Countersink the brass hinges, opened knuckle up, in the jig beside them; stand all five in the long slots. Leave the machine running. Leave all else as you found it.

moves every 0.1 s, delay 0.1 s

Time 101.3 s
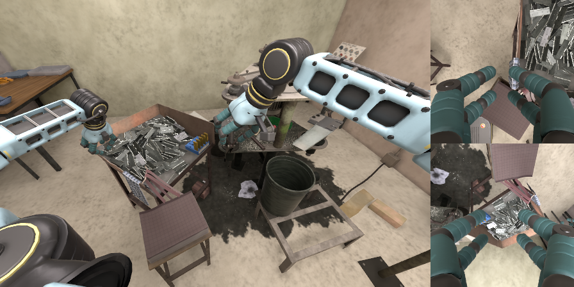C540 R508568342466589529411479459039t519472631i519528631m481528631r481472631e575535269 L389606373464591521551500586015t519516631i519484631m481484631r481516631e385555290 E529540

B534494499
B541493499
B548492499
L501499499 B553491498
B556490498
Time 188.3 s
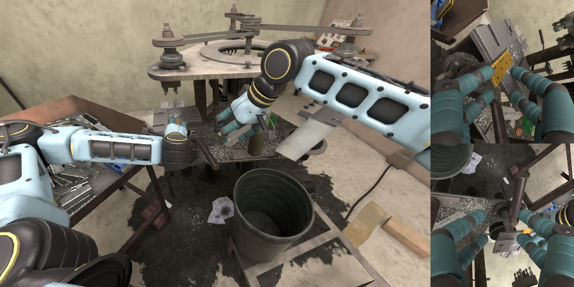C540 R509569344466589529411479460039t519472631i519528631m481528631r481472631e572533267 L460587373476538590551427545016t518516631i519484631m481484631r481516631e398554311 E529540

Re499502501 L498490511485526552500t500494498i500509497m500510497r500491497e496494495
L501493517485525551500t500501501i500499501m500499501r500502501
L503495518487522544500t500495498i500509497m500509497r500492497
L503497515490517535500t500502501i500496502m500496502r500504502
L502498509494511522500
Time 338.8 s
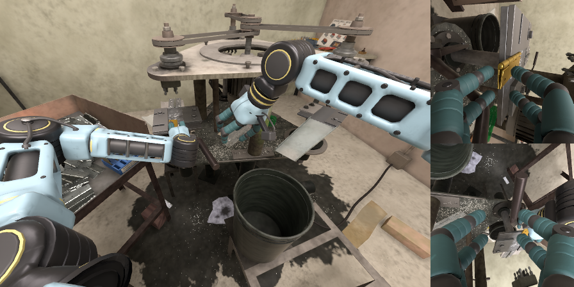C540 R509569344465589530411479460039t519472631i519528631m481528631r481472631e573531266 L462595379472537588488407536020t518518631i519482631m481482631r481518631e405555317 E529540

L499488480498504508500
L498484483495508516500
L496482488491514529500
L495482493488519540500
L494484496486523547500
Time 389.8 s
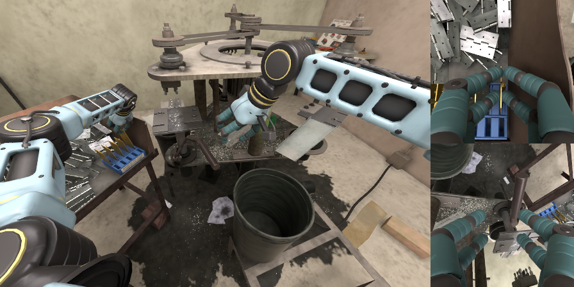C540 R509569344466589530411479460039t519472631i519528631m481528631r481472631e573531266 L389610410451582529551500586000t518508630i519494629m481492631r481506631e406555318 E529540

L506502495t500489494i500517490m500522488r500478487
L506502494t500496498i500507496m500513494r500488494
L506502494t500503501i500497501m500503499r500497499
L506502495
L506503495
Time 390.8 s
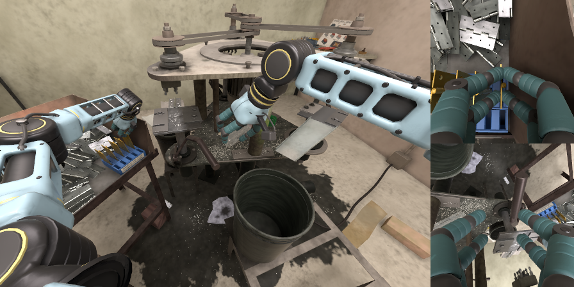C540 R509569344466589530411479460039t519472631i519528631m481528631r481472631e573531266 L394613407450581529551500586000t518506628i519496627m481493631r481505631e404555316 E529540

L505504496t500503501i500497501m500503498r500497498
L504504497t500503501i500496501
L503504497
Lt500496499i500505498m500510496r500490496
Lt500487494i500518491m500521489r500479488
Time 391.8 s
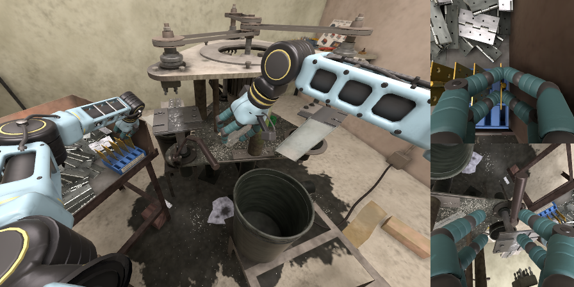C540 R509569344466589530411479460039t519472631i519528631m481528631r481472631e572531266 L395615406450581529551500586000t518507629i519496628m481493630r481505630e404556316 E529540

Lt500502501i500497501m500503499
Lt500501500
Lt500499499i500501500
Lm500504498
Lt500493497i500510496m500513494r500487494
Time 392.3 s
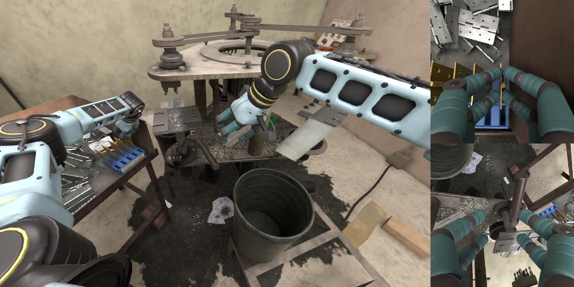C540 R509569344466589530411479460039t519472631i519528631m481528631r481472631e572531266 L395615406450582529551500586000t518509630i519493629m481491631r481506631e404556316 E529540

Lt500486493i500520488m500524487r500477486
Lt500485492i500522486m500526485r500475484
Lt500492497i500512494m500516492r500484492
Lt500499500i500502499m500506497r500493497
Lt500502501i500498501m500503499r500497499
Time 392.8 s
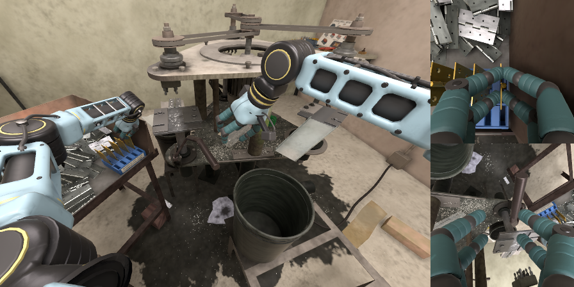C540 R509569344466589530411479460039t519472631i519528631m481528631r481472631e573531266 L395615406450582529551500586000t518506629i519496628m481493630r481505630e404556316 E529540

Lt500502501i500497501m500502499r500498499
Lt500505501i500494501m500500499r500502500
Lt500507501i500491501m500497500r500505500
Li500492501m500496500r500506500
Li500496501m500497501r500505500
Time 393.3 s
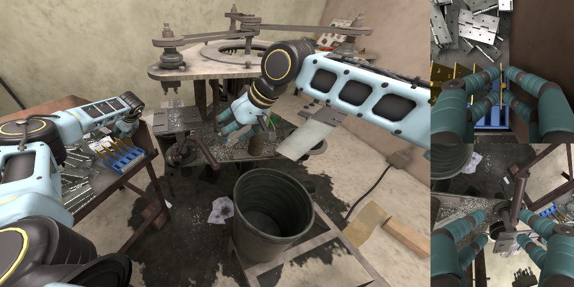C540 R509569344466589530411479460039t519472631i519528631m481528631r481472631e573531266 L395615406450582529551500586010t518513631i519488630m481490630r481509631e404556316 E529540

Lt500500501
Lt500499500
Li500501500
L500495499t500499500
Rt500499500i500501500m500501500r500499500 L500490499t500501500i500499500m500497500r500503500
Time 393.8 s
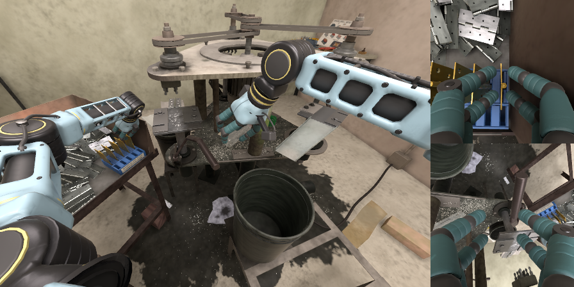C540 R509569344466589530411479460039t519472631i519528631m481528631r481472631e573531266 L395615406450582529551500586013t518514631i519485631m481487631r481513631e404556316 E529540

R502499497t500487500i500513500m500513500r500487500 L501483499t500502500
R505497494t500480500i500520500m500520500r500480500 L501478498m500498500
R514492485 L503471494498500496500t500506500i500494500m500494500r500506500
R526486474 L505464489495500491500t500503500i500498500m500497500r500503500
R537481464 L509462480493500488500t500512500i500488500m500487500r500512500
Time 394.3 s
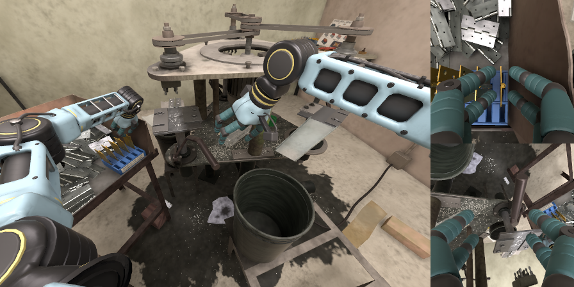C540 R510568342466589530411479460072t519455631i519543631m481543631r481457631e575530265 L395609406451582529551500586017t518517631i519484631m481484631r481516631e403555315 E529540

R544478458e545489468 L514462472493500487500t500522500i500478500m500477500r500523500
R542478459 L520467462495500490500t500527500i500472500m500472500r500528500
R536481464 L525471453
R525486474 L529475448498500497500
L530477447
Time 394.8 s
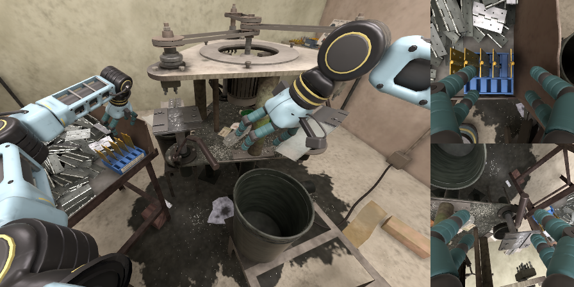C540 R526560328466589531411479460079t519452631i519547631m481547631r481453631e593526251 L402595393463590523551499586075t518546631i519455631m481455632r481545631e395553307 E529540

R507497493 L531478446
L531478446
L528480450
L523483458
L516488470
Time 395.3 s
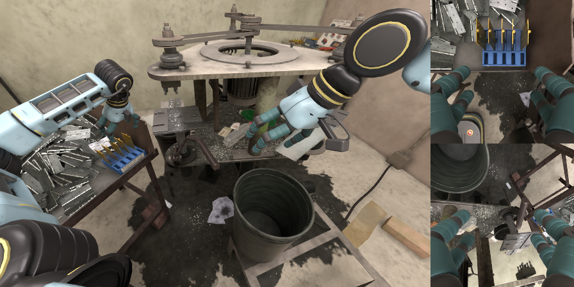C540 R528559325466589530411479460079t519452631i519547631m481547631r481453631e594526250 L414586373464590523552499586079t518548631i519453631m481452631r481548631e389555300 E529540

hold
hold
L502499497
hold
hold
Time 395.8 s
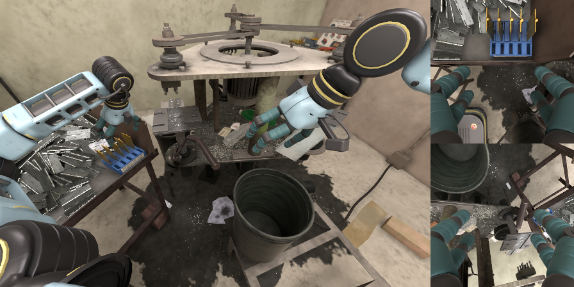C540 R528559325466589530411479460079t519452631i519547631m481547631r481453631e594526250 L417584367464591522551500586079t518548631i519453631m481452631r481548631e389555299 E529540

hold
hold
L500500499
L500500500
hold
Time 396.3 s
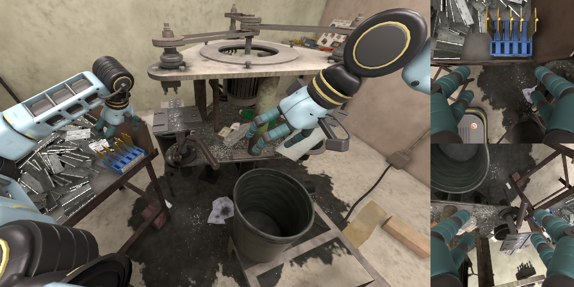C540 R528559325466589530411479460079t519452631i519547631m481547631r481453631e594526250 L417584367464591522551500586079t518548631i519453631m481452631r481548631e389555299 E529540

hold
hold
hold
hold
hold
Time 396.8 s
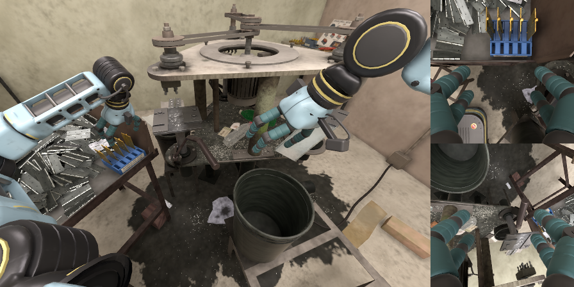C540 R528559325466589530411479460079t519452631i519547631m481547631r481453631e594526250 L417585368464591522551500586079t518548631i519453631m481452631r481548631e389555299 E529540

hold
hold
hold
hold
hold
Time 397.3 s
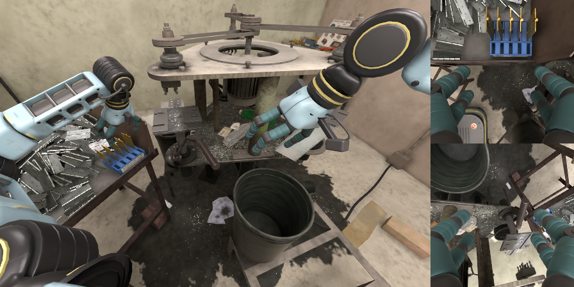C540 R528559325466589530411479460079t519452631i519547631m481547631r481453631e594526250 L417585368464591522551500586079t518548631i519453631m481452631r481548631e389555299 E529540

hold
hold
hold
hold
hold
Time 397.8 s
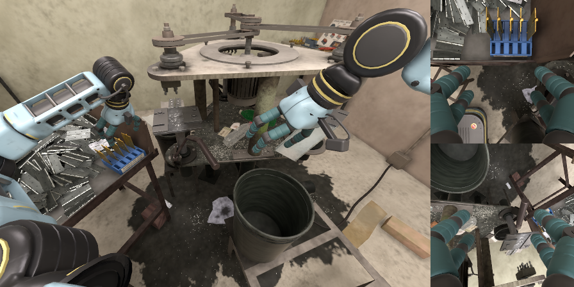C540 R528559325466589530411479460079t519452631i519547631m481547631r481453631e594526250 L417585368464591522551500586079t518548631i519453631m481452631r481548631e389555299 E529540

hold
hold
hold
hold
hold
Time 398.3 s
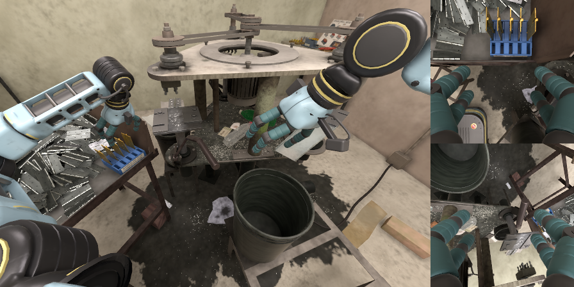C540 R528559325466589530411479460079t519452631i519547631m481547631r481453631e594526250 L417585368464591522551500586079t518548631i519453631m481452631r481548631e389555299 E529540

hold
hold
hold
hold
hold
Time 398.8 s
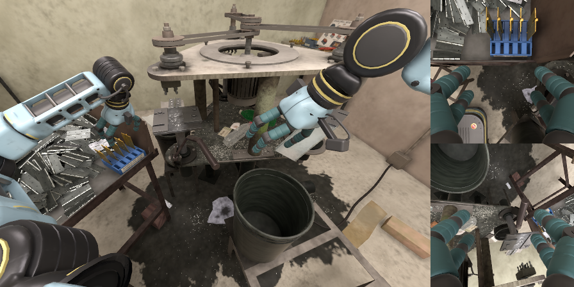C540 R528559325466589530411479460079t519452631i519547631m481547631r481453631e594526250 L417585368464591522551500586079t518548631i519453631m481452631r481548631e389555299 E529540

hold
hold
hold
hold
hold
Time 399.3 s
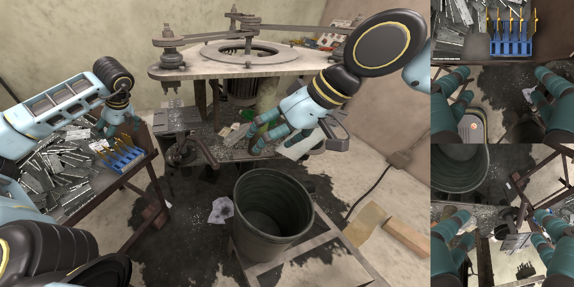C540 R528559325466589530411479460079t519452631i519547631m481547631r481453631e594526250 L417585368464591522551500586079t518548631i519453631m481452631r481548631e389555299 E529540

hold
hold
hold
hold
hold
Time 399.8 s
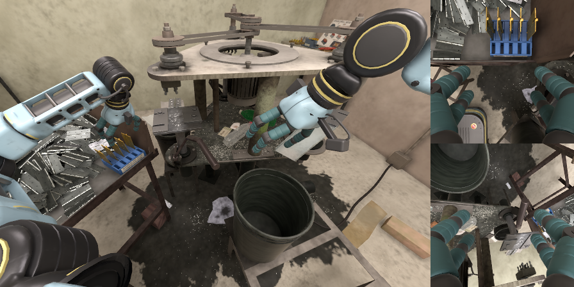C540 R528559325466589530411479460079t519452631i519547631m481547631r481453631e594526250 L417585368464591522551500586079t518548631i519453631m481452631r481548631e389555299 E529540

hold
hold
hold
hold
hold
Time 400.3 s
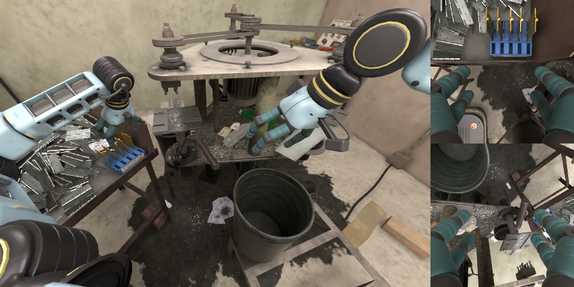C540 R528559325466589530411479460079t519452631i519547631m481547631r481453631e594526250 L417585368464591522551500586079t518548631i519453631m481452631r481548631e389555299 E529540

hold
hold
hold
hold
hold
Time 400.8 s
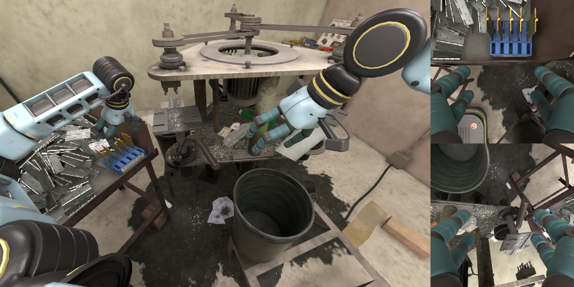C540 R528559325466589530411479460079t519452631i519547631m481547631r481453631e594526250 L417585368464591522551500586079t518548631i519453631m481452631r481548631e389555299 E529540

hold
hold
hold
hold
hold
